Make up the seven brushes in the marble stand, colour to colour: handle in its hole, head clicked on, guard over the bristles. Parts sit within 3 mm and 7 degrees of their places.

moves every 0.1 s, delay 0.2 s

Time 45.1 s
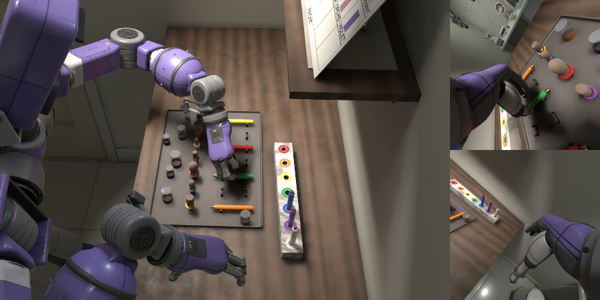C550 R488698344500600500599500513096t515488623i521606624m504606625r487607622e422679285 L499751444537593499504500600029t515476624i524432626m507431625r490459566e428705515

L500517500t500495500i500507500m500505500e499506499
L500510500t500496500i500507499m500505500
Lt500496500i500507499m500505500
Lt500495500i500506500m500505500
Lt500495500m500505500
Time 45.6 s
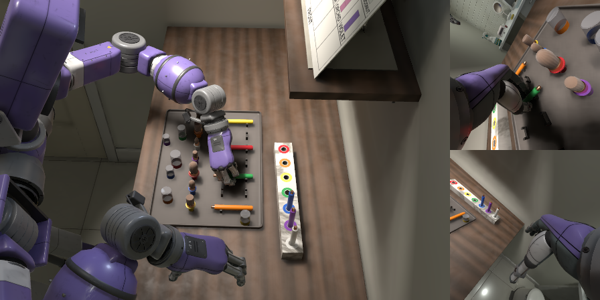C550 R488698344500600500599500513096t515488623i521606624m504606625r487607622e422679285 L499758444537593498505500600015t515470624i524441625m507438625r490459566e428707514

Lt500500499i499499500m500505500
Lt500500499m500505500
Lt501494499i499505499m499501500
Lt502485497i499509498m499503498r500500498
Lt502478494i498512497m499507496r500500497
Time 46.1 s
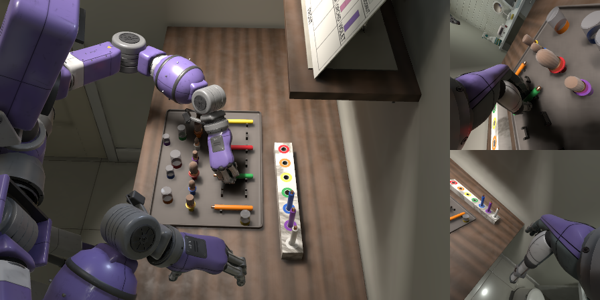C550 R488698344500600500599500513096t515488623i521606624m504606625r487607622e422679285 L499758444537593498505500600011t515469624i524443626m507444626r490459566e428707514

Lt502477492i498512495m499509495
L500500500t502477492i497513495m500510495r500500497
L501495500499499500500t503478492r500500497
L503488499498498502500m500509496
L509484497496496505500r500500497
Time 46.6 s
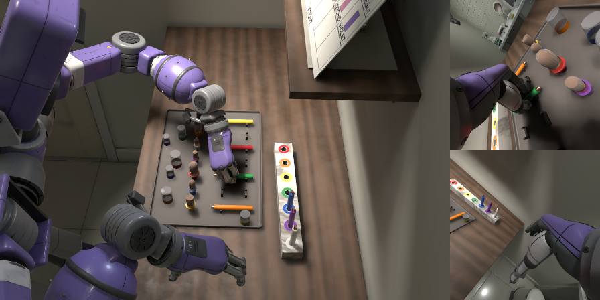C550 R488698345500600500599500513096t515488623i521606624m504606625r487607622e422679285 L499758444537593498505500600007t514467625i524445626m506444625r490459562e428707514

L514484495494494507500
L516485494492491509500
L517484494490489511500r500499497
L515486494490489512500
L514487495490488512500
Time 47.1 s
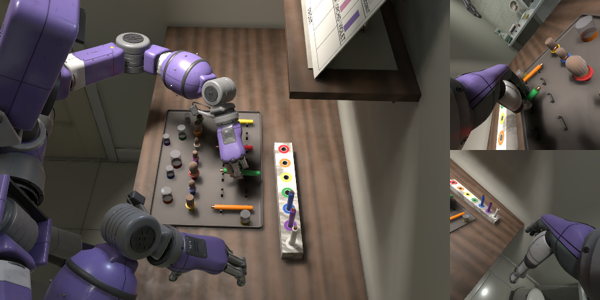C550 R488698344500600500599500513096t515488623i521606624m504606625r487607622e422679285 L505750442527596492493510599007t514467625i524445626m507444625r490459559e432705511

L512490496490488511500
L511490496489488511500i497513495r500499499
L510491497489489512500
L510492497489489512500e505498495
L509493497490489511500
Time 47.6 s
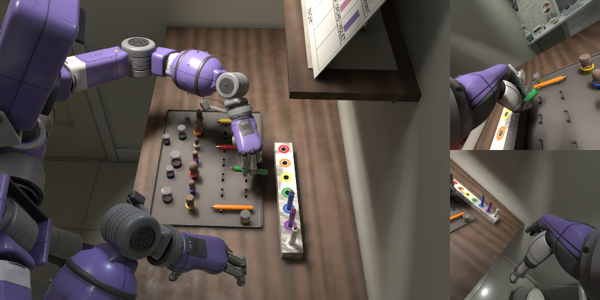C550 R488698345500600500599500513096t515488623i521606624m504606625r487607622e422679285 L511744439508597477468525591007t514467625i524445626m507444625r490458556e437706507

L509492497490488511500
L508493497490488511500
L508493497490489512500
L508494497490489512500
L508494498490489511500
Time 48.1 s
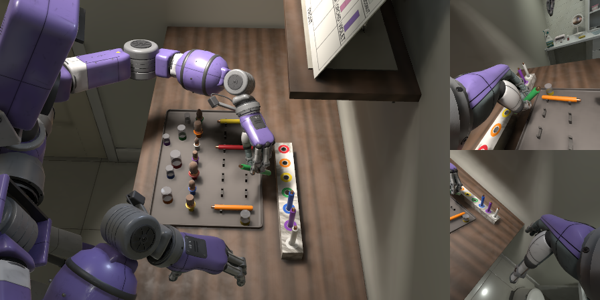C550 R488698344500600500599500513096t515488623i521606624m504606625r487607622e422679285 L515739437495591459444531576007t514467625i524445626m507444625r490457556e439706505

L508494498490488511500
L508494497489488512500
L508494496489489512500
L509495496490489512500
L510496496490488511500
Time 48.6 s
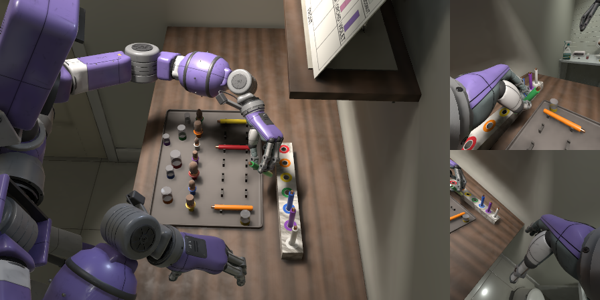C550 R488698345500600500599500513096t515488623i521606624m504606625r487607622e422679285 L519736434486579440423529556007t514467625i524445626m507444625r490457556e439707503

L510497496490488512500
L512498496489489512500
L514500496490489511500t504478492i497514494r500499500e504501495
L516503496490488511500e506502493
L518504497490488512500e506503491
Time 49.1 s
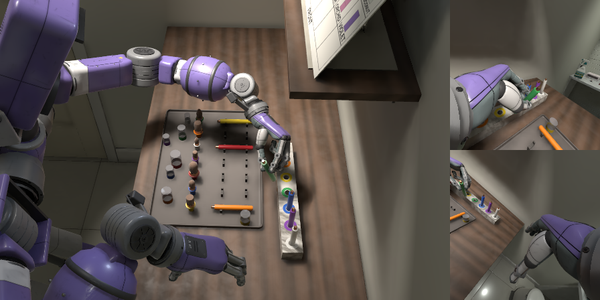C550 R488698344500600500599500513096t515488623i521606624m504606625r487607622e422679285 L525733432485562423408519534007t514467625i524445626m507444625r490457556e440709501

L519506496490489511500e508504487
L521506496491490510500
L519505497493492508500
L514505497495494506500
L507503498497496503500
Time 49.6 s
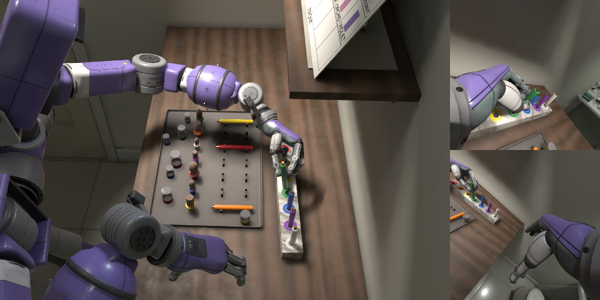C550 R488698344500600500599500513096t515488623i521606624m504606625r487607622e422679285 L535735429490545411401504513007t514467625i525446626m507444625r490457556e444710495

Lt505478492
hold
hold
L501504501503500504500
L502509501505500508500
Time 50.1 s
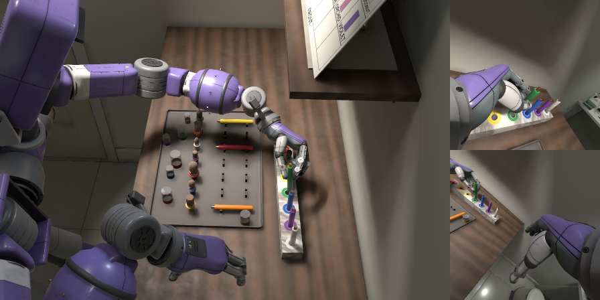C550 R488698345500600500599500513096t515488623i521606624m504606625r487607622e422679285 L538736428493541409400500508007t515467625i525446626m507444625r490457556e446712492

L501512500503500507500
L500514500
L500515500
L500515500
L500512500t505478492i495514494
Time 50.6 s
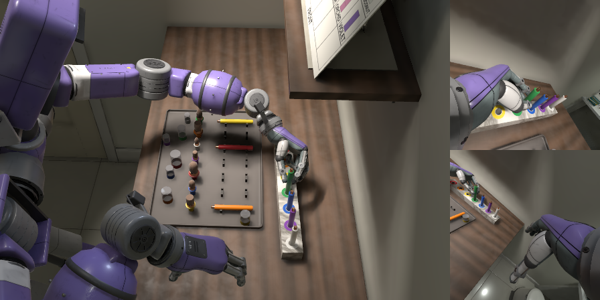C550 R488698344500600500599500513096t515488623i521606624m504606625r487607622e422679285 L538742429489544411401492508007t515467625i525446626m507444625r490457556e447711489

L500507500
L500503500
hold
hold
hold
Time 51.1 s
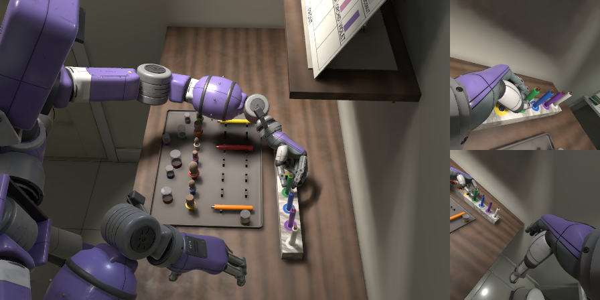C550 R488698344500600500599500513096t515488623i521606624m504606625r487607622e422679285 L538746429489544411401492508007t515467625i523445626m507444625r490457556e447713488

L500501500t503488497i499507497m499504498
Lt501500500i500501500m500501500
Lt500501500i500499500m500499500
L500499501t500501500i499498500m500498500
Lt500501500i499498500m500497500
L500498502t500502500i500497500m500497500
L499493507501502498500t501507499i500490499m500492500r500502504
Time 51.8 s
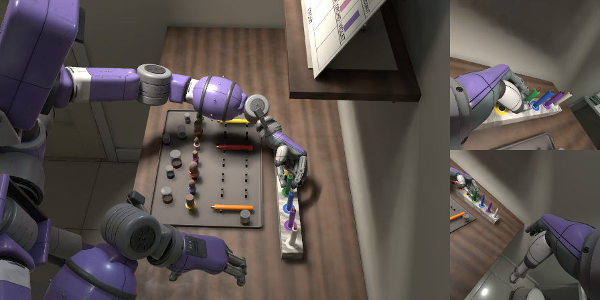C550 R488698344500600500599500513096t515488623i521606624m504606625r487607622e422679285 L538746429489544411401492508011t514469625i523443626m507442625r490457556e447713488

L496489514503504496500t501510499i501486499m500488500r500503506
L490487522505506494500t501507499r500503507
L485489527507509491500t500503500i501494500r500501506
L482491528509511489500r500500504
L482494525509512489500r500500503e492492518
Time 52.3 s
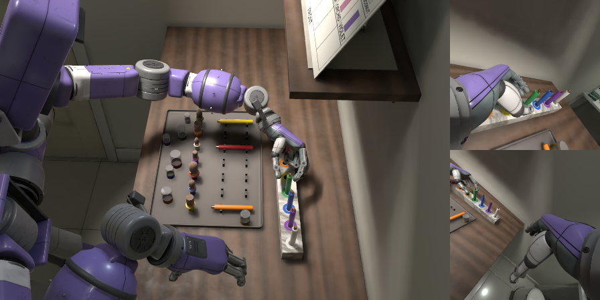C550 R488698344500600500599500513096t515488623i521606624m504606625r487607622e422679285 L535742436486550414401498515034t515478624i523429625m507430625r490460562e445711494

L484495522509512489500
L486496519509512489500
L487496516510512488500
L487497516510512488500
L488498515509512488500
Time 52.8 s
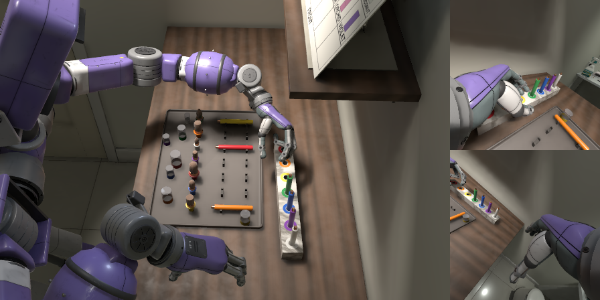C550 R488698344500600500599500513096t515488623i521606624m504606625r487607622e422679285 L527740448482565426407513534034t515478625i523429625m507429625r490460566e441708501

L489499515509512489500
L490499514510512489500
L491499513510512488500
L491500513509512488500
L490500513509512489500
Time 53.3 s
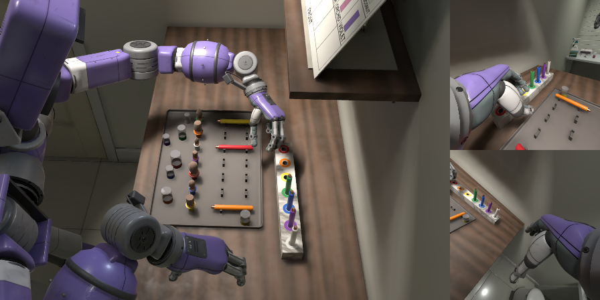C550 R488698344500600500599500513096t515488623i521606624m504606625r487607622e422679285 L521739457484581444421524557034t515478625i523429625m507429625r490460566e438706505

L490500514510512489500
L491501512510512489500
L492502513509512488500e494494508
L491502514509512488500
L491502514509512489500
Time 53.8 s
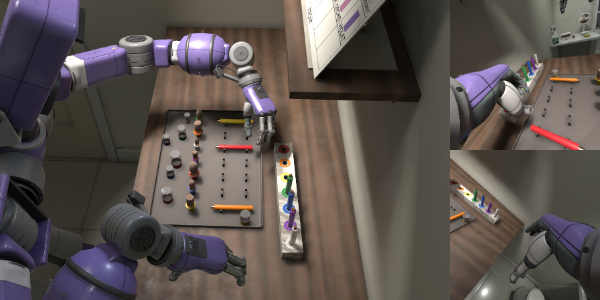C550 R488698345500600500599500513096t515488623i521606624m504606625r487607622e422679285 L516740464492592462442527577034t515478625i523429625m507429625r490460566e436704508

L491503514509511489500
L491504516510511489500
L491505517510512489500
L491505518509512488500
L490507519509512488500
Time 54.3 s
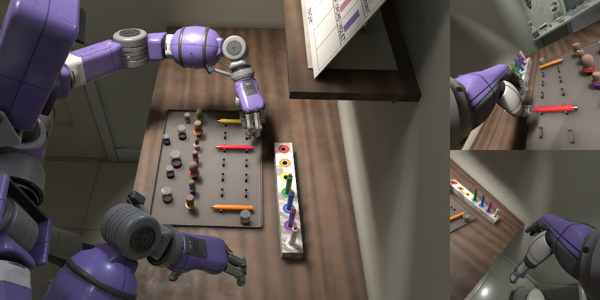C550 R488698344500600500599500513096t515488623i521606624m504606625r487607622e422679285 L512741473507598479465522591034t515478625i523429625m507429625r490460566e431702513

L488508522510512488500
L487509525510512489500
L486509528509511489500
L486511529508510490500e481497512
L487510526507508492500
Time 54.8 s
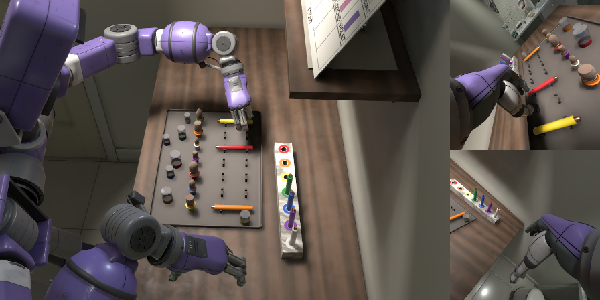C550 R488698344500600500599500513096t515488623i521606624m504606625r487607622e422679285 L507745486527596494493508599034t515478625i523429625m507429625r490460566e422703520

L490508519505506495500
L495505511502503497500
L499501504501501499500
hold
L500500499
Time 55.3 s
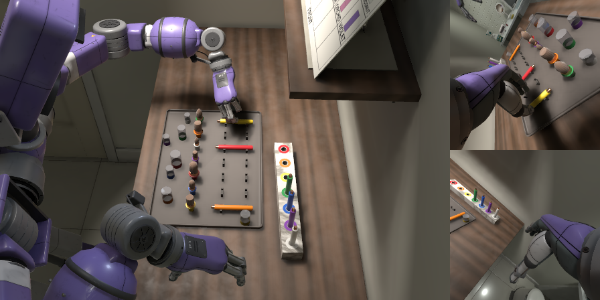C550 R488698344500600500599500513096t515488623i521606624m504606625r487607622e422679285 L502749496537593499504500600034t515478625i523429625m507429625r490460566e416702523

L499502499t500496500i500503500m500503500
L499510499499500500500t500494500i500505500m500505500
L498518499m500505500
L499521499t500495500i500505500m500505500
L500518500t500495500i500505500m500505500
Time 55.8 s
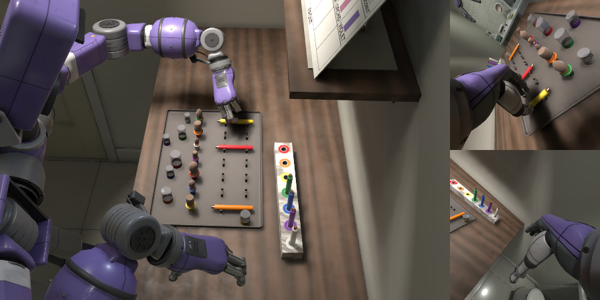C550 R488698344500600500599500513096t515488623i521606624m504606625r487607622e422679285 L502751496538593499505500600029t515475625i523431625m507431625r490460566e416702523

L500510500i500505500m500505500
L500504499t500496500i500505500m500505500
Lt500495500i500505500m500505500
Lt500497500i500505500m500505500
Lt500500499i500505500m500506500
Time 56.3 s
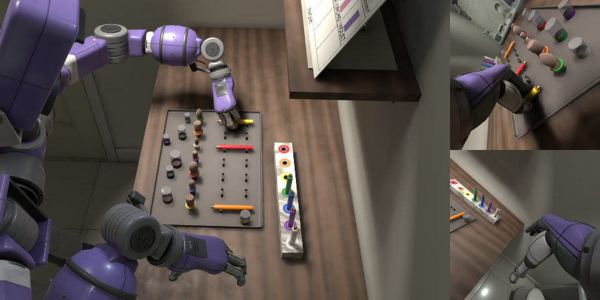C550 R488698344500600500599500513096t515488623i521606624m504606625r487607622e422679285 L501758496538593498504500600015t515468625i523438625m507438625r490460566e416705522

Lt500500499i500505500m500503500
Lt500496499i500501499m499501499
Lt501487497i499503498m499503498r500500499
L500501501t502479494i499506497m499507496r500500497
Lt502477492i498509497m499510495
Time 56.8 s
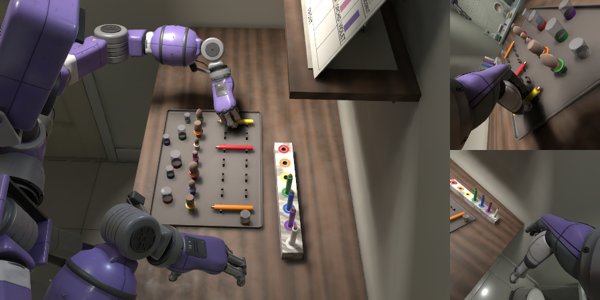C550 R488698344500600500599500513096t515488623i521606624m504606625r487607622e422679285 L501758496538593498504500600011t515469625i524443626m506443626r490460566e416705522

L500498500500500501500t502482494i499507497m500508496r500500497
L500490499499499502500t501485495i499507498m500507497r500500497
L502481497497497502500
L506475492495493505500r500500497
L510474486493490508500
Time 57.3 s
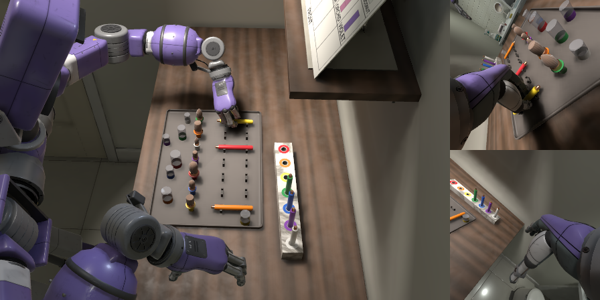C550 R488698345500600500599500513096t515488623i521606624m504606625r487607622e422679285 L501757496536593498504501600008t515466624i524443625m507443625r490460562e416705522

L512478481491488509500r500499497
L512483480490487509500e512495495
L512486482490487509500
L511489484490487509500r500499498
L511491484489487510500
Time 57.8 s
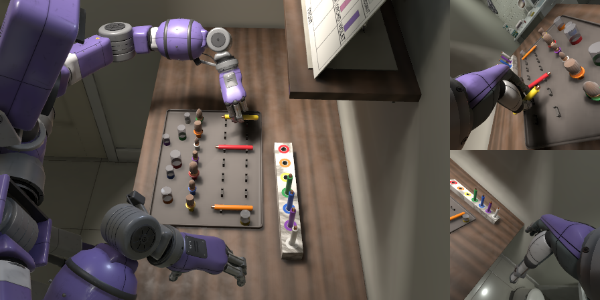C550 R488698344500600500599500513096t515488623i521606624m504606625r487607622e422679285 L506745488525596490485514598008t515466624i524443625m507443626r490459558e421702520

L511492486490487510500
L510492487490488509500r500499499
L509493488489488509500
L509494488489488509500
L509494488489489509500
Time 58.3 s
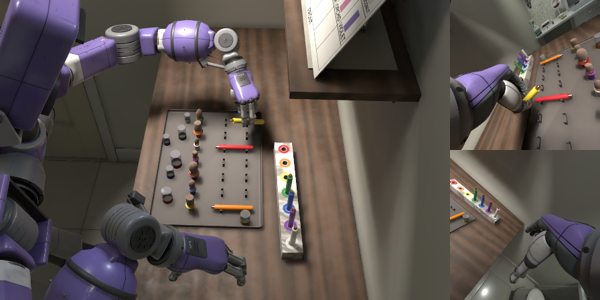C550 R488698344500600500599500513096t515488623i521606624m504606625r487607622e422679285 L511739479510596475457527586008t515466624i524443625m507443626r490458556e427702517

L509494490489489509500
L509495490489489510500
L509495490489488510500
L509494490489488510500
L508494490489489509500
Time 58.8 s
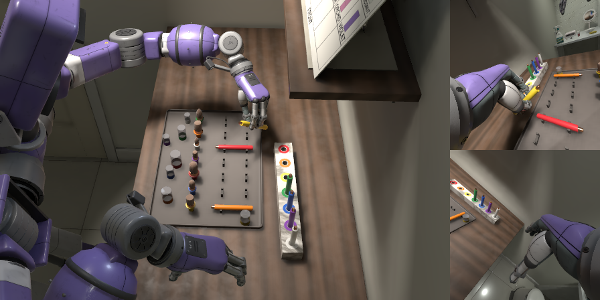C550 R488698345500600500599500513096t515488623i521606624m504606625r487607622e422679285 L515737473501591458437533571008t515466624i524443625m507443626r490457555e429704515

L509495490489489509500e503499498
L509496490489489509500
L510495490489488510500
L510496490489489510500
L511496489489489510500
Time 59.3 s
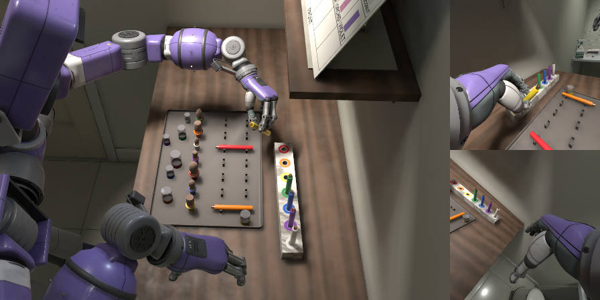C550 R488698344500600500599500513096t515488623i521606624m504606625r487607622e422679285 L520733467496580440419532548008t515466624i524443625m507443626r490457555e430704513

L511498488489489510500
L511500487489489509500
L512502485489488509500
L513503483489488510500
L513504481489489510500
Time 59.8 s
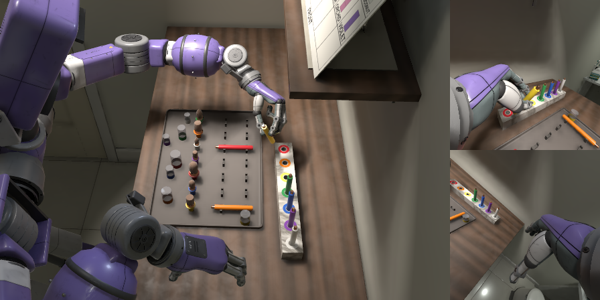C550 R488698344500600500599500513096t515488623i521606624m504606625r487607622e422679285 L526731460497565424406523524008t515466624i524443625m507443626r490457555e432706511

L514506478489489510500
L515508475490489509500
L515509474491490508500e512503488
L513509478493492506500i498508497e509500490
L510507483494494505500
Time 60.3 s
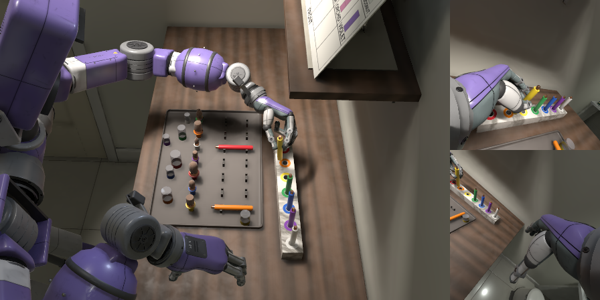C550 R488698345500600500599500513096t515488623i521606624m504606625r487607622e422679285 L533733449503549413400507501008t515466624i524443625m507443626r490457555e435709507

L505504490
hold
hold
L500506500
L500512500
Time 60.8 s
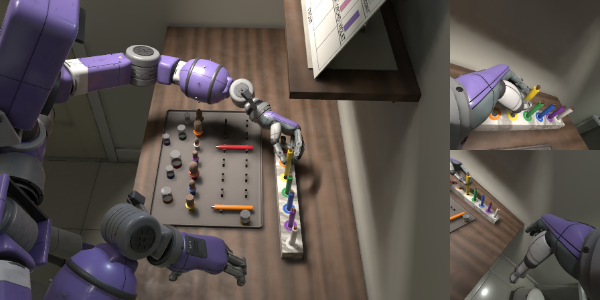C550 R488698345500600500599500513096t515488623i521606624m504606625r487607622e422679285 L538736441507541409400500492008t515466624i524443625m507443625r490457555e439709503

L500514500
L500513500
L500514500500499500500
L500513500
L500511500
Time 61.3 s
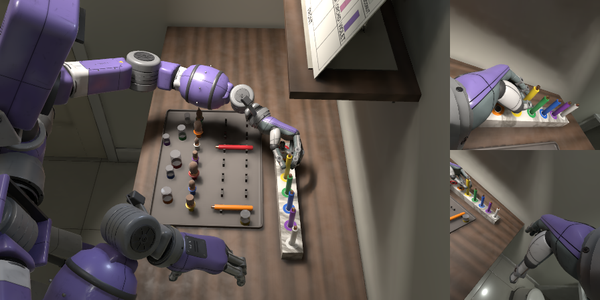C550 R488698344500600500599500513096t515488623i521606624m504606625r487607622e422679285 L538742441507541409400500492008t515466624i524444625m507443625r490457555e439713501

L500507500
L500504500
hold
hold
hold
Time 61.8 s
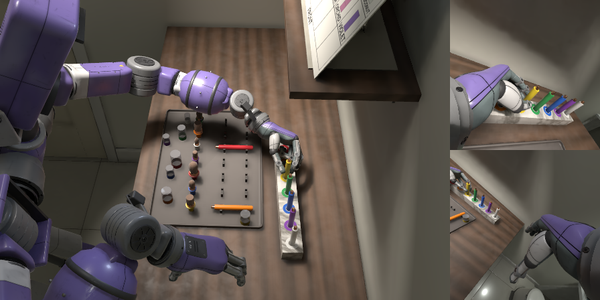C550 R488698344500600500599500513096t515488623i521606624m504606625r487607622e422679285 L538746441508541409400500491008t515466624i524443625m507443625r490457555e438716499

Lt501493498i499504498m500504498
L500500501t500499500i500501500m500501500
Lt500501500i500499500m500499500
L500500501t500501500i500498500m500498500
L500499501t500501500i500497500m500497500
L500498502500501500500t500502500i500497500m500497500
